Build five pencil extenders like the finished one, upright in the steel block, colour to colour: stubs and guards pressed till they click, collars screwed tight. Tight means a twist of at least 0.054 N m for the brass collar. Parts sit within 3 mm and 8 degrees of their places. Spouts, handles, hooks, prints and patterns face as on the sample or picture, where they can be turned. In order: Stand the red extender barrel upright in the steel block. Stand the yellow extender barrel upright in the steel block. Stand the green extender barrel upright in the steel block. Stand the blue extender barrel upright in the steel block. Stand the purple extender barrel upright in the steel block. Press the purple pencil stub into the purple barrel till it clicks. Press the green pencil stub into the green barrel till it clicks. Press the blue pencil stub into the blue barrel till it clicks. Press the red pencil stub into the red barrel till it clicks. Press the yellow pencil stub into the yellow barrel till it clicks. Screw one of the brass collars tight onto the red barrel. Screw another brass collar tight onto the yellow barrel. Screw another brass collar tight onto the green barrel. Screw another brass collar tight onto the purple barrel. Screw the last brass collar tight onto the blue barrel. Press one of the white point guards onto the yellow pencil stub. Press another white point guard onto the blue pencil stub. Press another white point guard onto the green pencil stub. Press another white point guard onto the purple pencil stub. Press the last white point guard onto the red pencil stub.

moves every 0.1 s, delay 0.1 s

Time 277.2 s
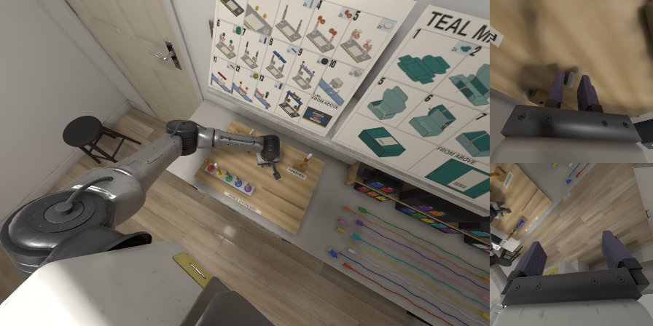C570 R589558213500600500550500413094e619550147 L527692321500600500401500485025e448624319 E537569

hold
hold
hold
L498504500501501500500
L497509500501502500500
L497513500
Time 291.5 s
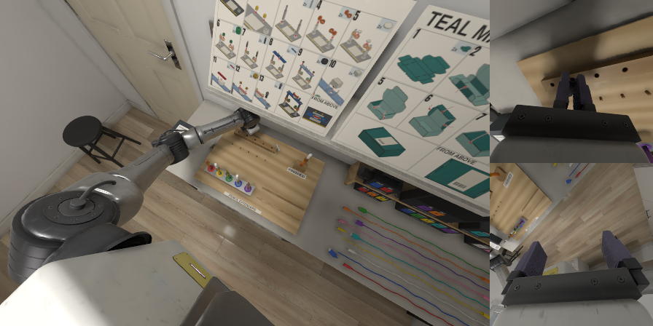C570 R589558213500600500550500413094e619550147 L507682364506596529548522415011e435632313 E537569

L486473470523535510500
L486473470524534513500
L486474470525532515500
L486475469526530518500
L486476468526528520500
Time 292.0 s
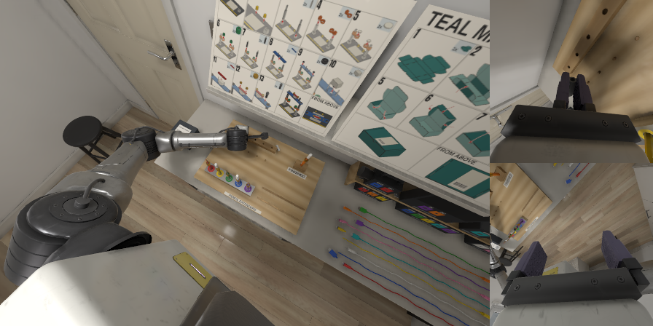C570 R589558213500600500550500413094e619550147 L500668347515577562483564425011e413626314 E537569

L486476467527526522500
L485477467527523523500
L485479466528520525500
L486480465529518527500
L486483463529516529500e505502500
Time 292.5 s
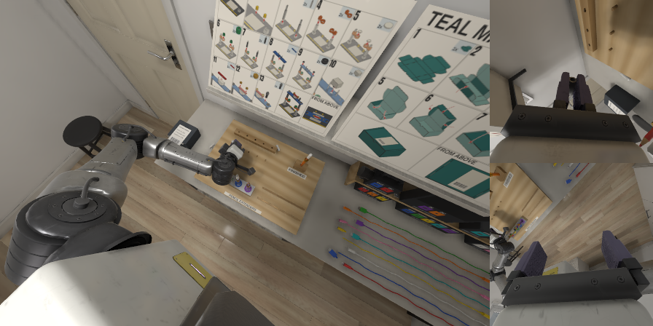C570 R589558213500600500550500413094e619550147 L492655329521547586429568480011e405622314 E537569

L486486462529513529500e505509494
L486492462529510529500e499522480
L487500461528507529500e493532467
L490506467525504526500e491530464
L494510478520501520500e492523468
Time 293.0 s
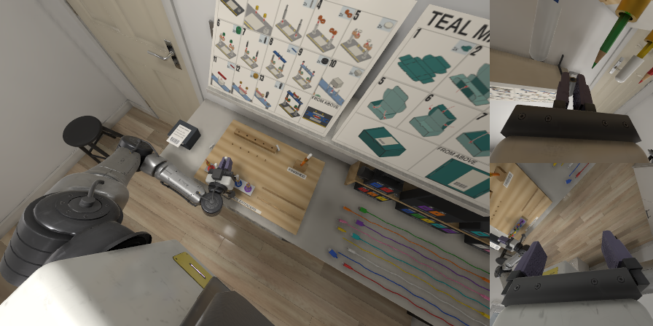C570 R589558213500600500550500413094e619550147 L484651308524510596404519522011e404630307 E537569

L497512488512500513500e493515476
L499514495505500506500e495509485
L499512500e496506490
L500507501e496504492
L500503500e497502495
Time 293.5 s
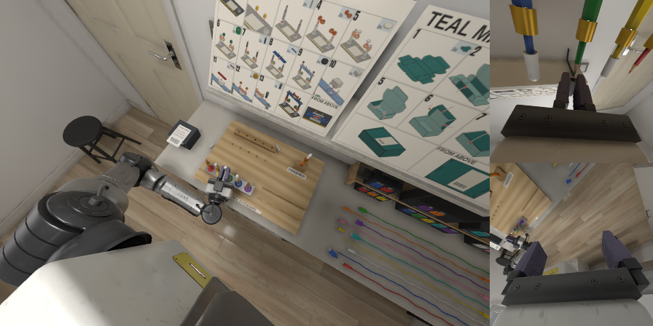C570 R589558213500600500550500413094e619550147 L483657303524499597403499524011e401638295 E537569

hold
hold
hold
L500501501
L500502501e497502495
L500503501e496503493
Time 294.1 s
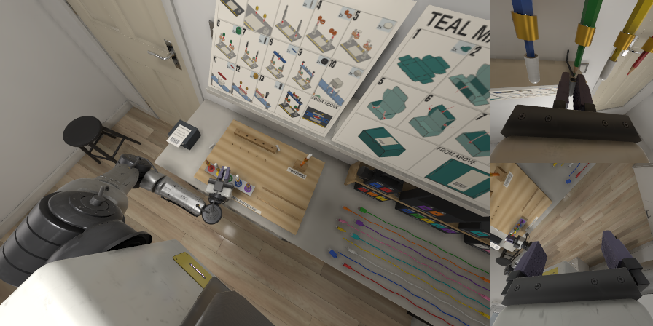C570 R589558213500600500550500413094e619550147 L483657304524499597403500524011e401639294 E537569

L499505500e497502494
L500505500e498502496
L500505500e499502496
L500505500e499502496
L500504500
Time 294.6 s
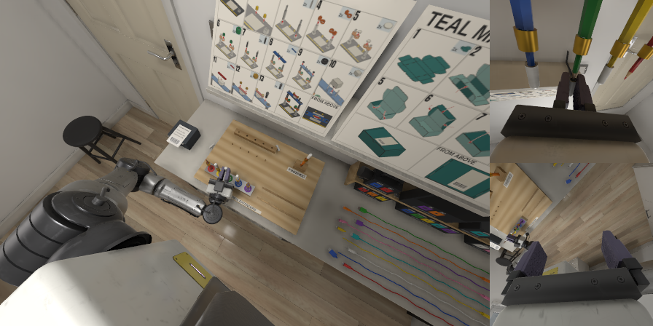C570 R589558213500600500550500413094e619550147 L483660304524499597403500524011e399640291 E537569

hold
L500500500
hold
L500501500
L500505500
L500509500e498504492
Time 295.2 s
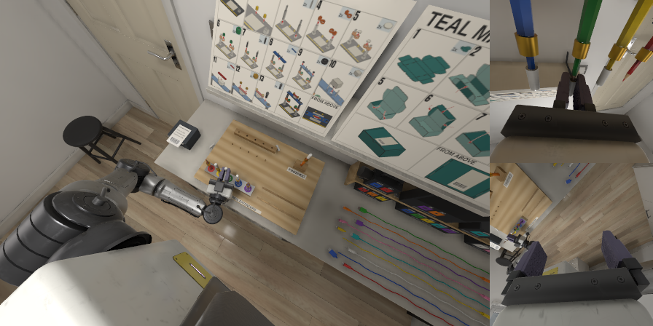C570 R589558213500600500550500413094e619550147 L483661304524499597403500524011e399640290 E537569

L500511500e497505489
L500511499e498504490
L500509500e499503494
L500508500
L499509500
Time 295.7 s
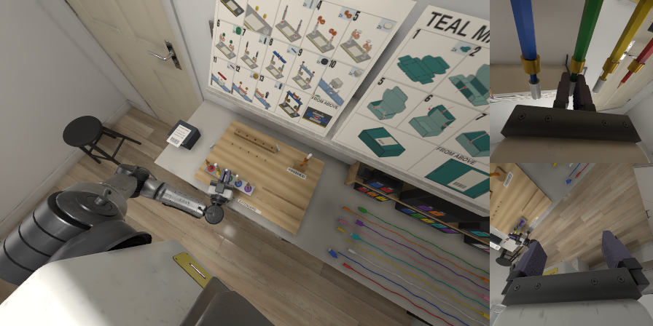C570 R589558213500600500550500413094e619550147 L483666304524498597403500524011e398642286 E537569

L499510499
hold
hold
L499507498
L499504498
L499502498
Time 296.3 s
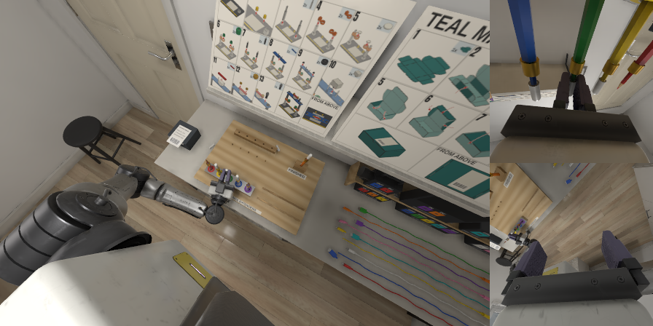C569 R589558213500600500550500413094e619550147 L483666304524497597403500524011e399643285 E537569

L499500499
hold
L500500500
hold
hold
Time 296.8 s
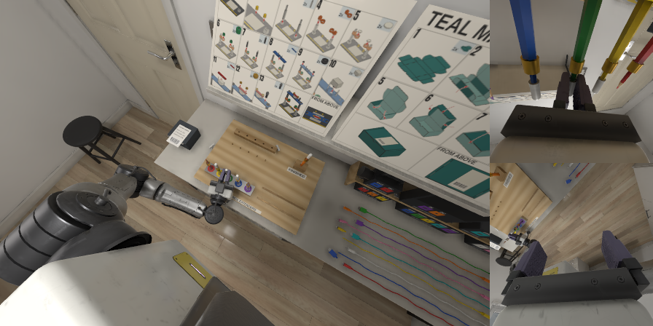C570 R589558213500600500550500413094e619550147 L483666304524499597403500524011e398642285 E537569

L500500500500500500511
hold
hold
hold
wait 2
L500496500
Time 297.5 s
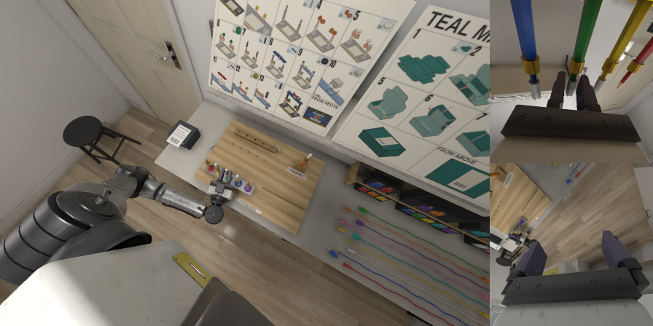C570 R589558213500600500550500413094e619550147 L483666304524499597403500524022e398642285 E537569

L500489500
L500481500
L500473500
L497473505495500494500
L491481515485499485500
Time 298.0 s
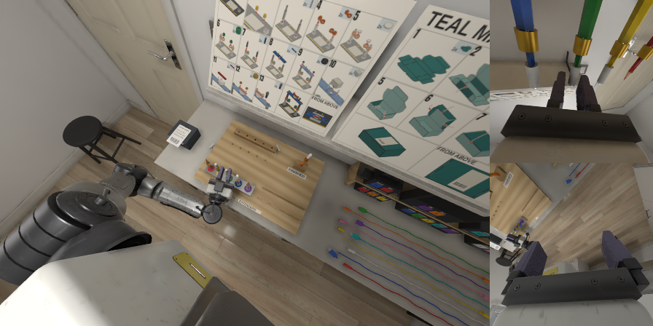C570 R589558213500600500550500413094e619550147 L483658304524500597403500524022e397641287 E537569

L486490524477497477497e481479515
L482495530473495472500
L481499532471491471500
L480503532470488472500
L480506531471486473500
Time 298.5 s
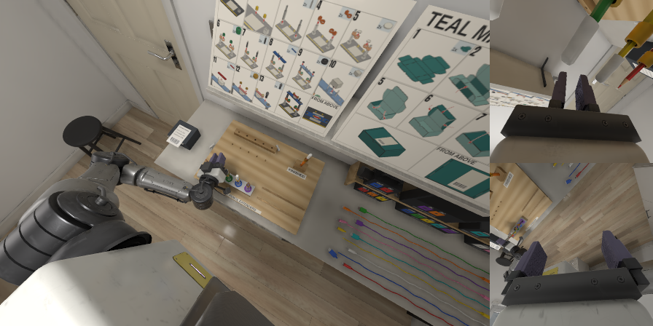C570 R589558213500600500550500413094e619550147 L475652317522530593412547506019e386629294 E537569

L480509531471483474500
L480512531471480476500
L481515529472478477500
L481518528473476479500
L481522526472473481500
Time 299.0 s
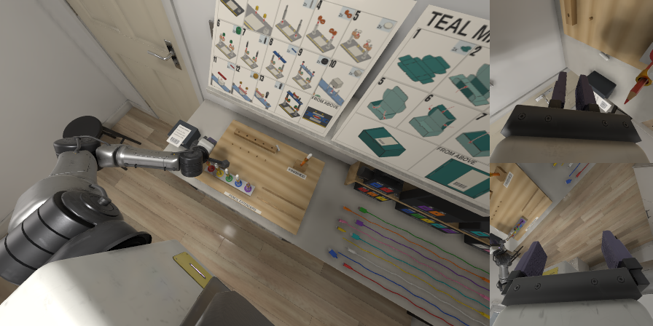C570 R589558213500600500550500413094e619550147 L464658334518566573451570448019e376614299 E537569

L483526523473471484500
L485530520474470486500e504503502
L488532516475468488500
L490534513475467491500
L492538508476466494500
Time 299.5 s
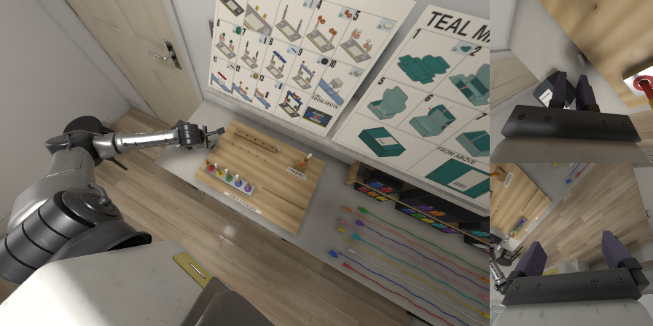C570 R589558213500600500550500413094e619550147 L455672346510591541512540409019e376613300 E537569

L494538504477466497500
L496535501479468499500
L498529500483472501500
L499525499489481502500
L499522499
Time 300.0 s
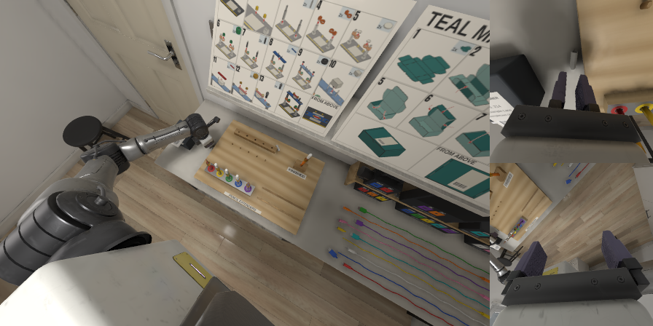C570 R589558213500600500550500413094e619550147 L452691349501600504567502426019e388627298 E537569

L499516499
L499507500500500500500
hold
hold
hold
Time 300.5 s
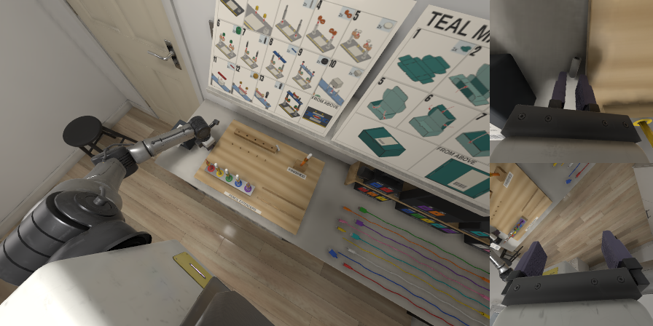C570 R589558213500600500550500413094e619550147 L452698348500600500572500431019e392631297 E537569

L513499500500503500525
L527497500500505500500
L541496499500507500500
L548495499500509500500
L553494500500510500500
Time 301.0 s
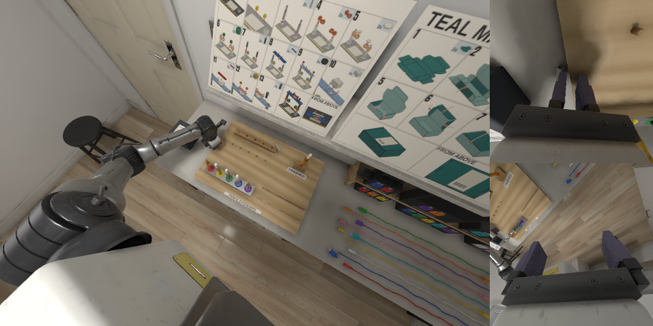C570 R589558213500600500550500413094e619550147 L463697348500600500567500426019e399633300 E537569

L555493500501511500500
L556493499500511500500
L555493499500510500500
L555492499500510500500
L555492499500511500500
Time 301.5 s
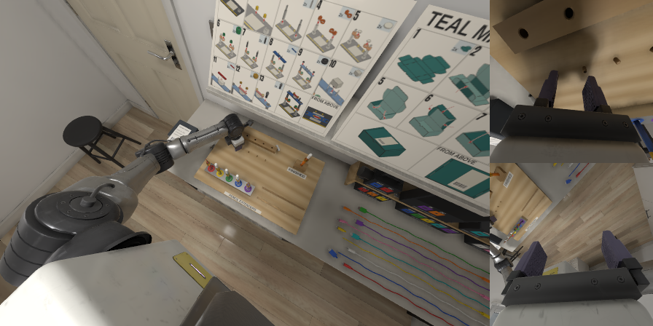C570 R589558213500600500550500413094e619550147 L492694348500600500552500414044e423637306 E537569

L555492499500511500500
L555492500500510500500
L555493500500510500500
L555493499501510499500
L555494499501511499500
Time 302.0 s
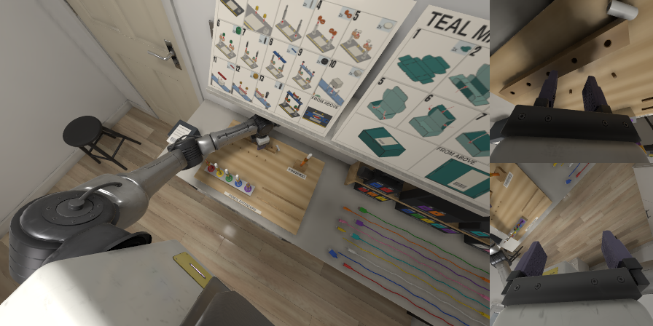C570 R589558213500600500550500413094e619550147 L522690348499600500534500406044e451634309 E537569

L551496499500510500500
L543500500500508500500
L532506500500506500500
L516513500
L504516500501501500500
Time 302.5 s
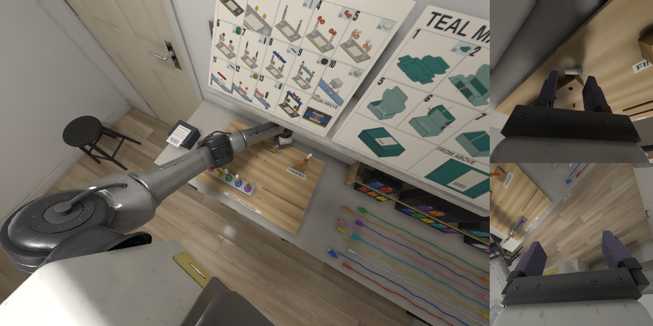C570 R589558213500600500550500413094e619550147 L547689348500600500517500401044e480624307 E537569

L499512500
hold
hold
hold
L500502499499491500500
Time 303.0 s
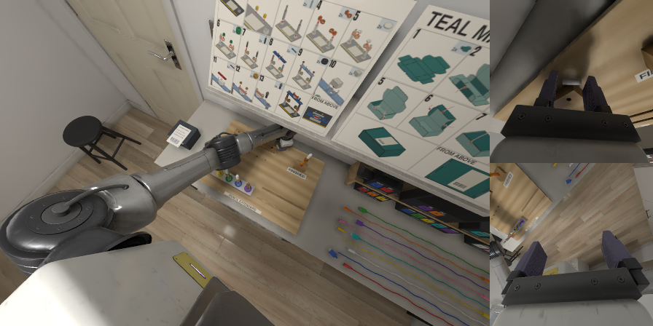C570 R589558213500600500550500413094e619550147 L549694348500600501516501401044e484622305 E537569

L501504498499483500500
L502507498500488500500
L500510499
L499511500500499500500
L500509501500500500460
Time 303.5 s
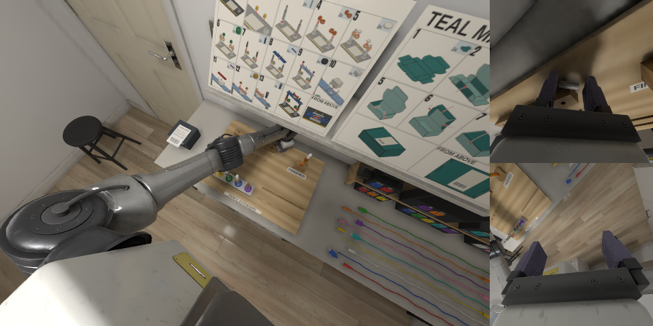C570 R589558213500600500550500413094e619550147 L549697347500600500532500405044e486622303 E537569

L501505500500500500460
L500501500500500500460
L500500500500500500460
hold
hold
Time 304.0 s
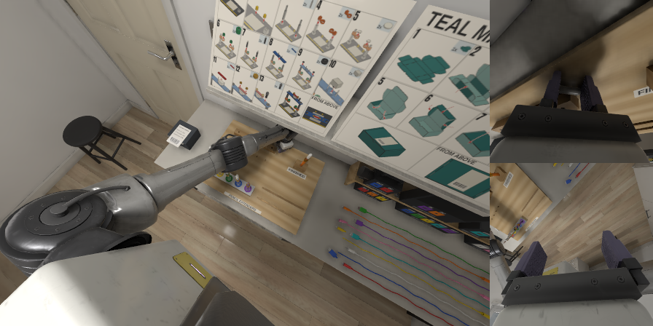C570 R589558213500600500550500413094e619550147 L549699347500600500532500405034e490620302 E537569

hold
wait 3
L500494500
L500488500500502500500
L502483498500510500500
L505482493500519500500
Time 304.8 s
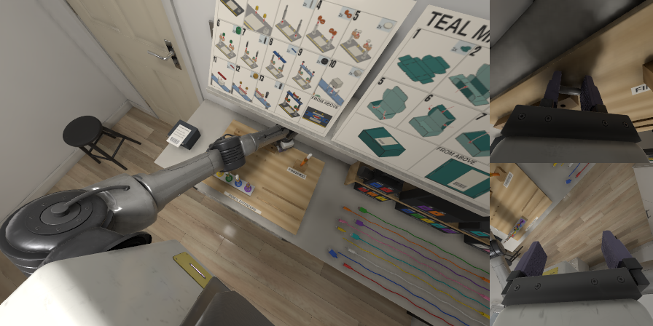C570 R589558213500600500550500413094e619550147 L549697347500600500531500405034e487621303 E537569

L500488479500527500500
L491495466500533500500
L483501457500538500500e458524502
L480503452499542500500e459520503
L481506456499540501500
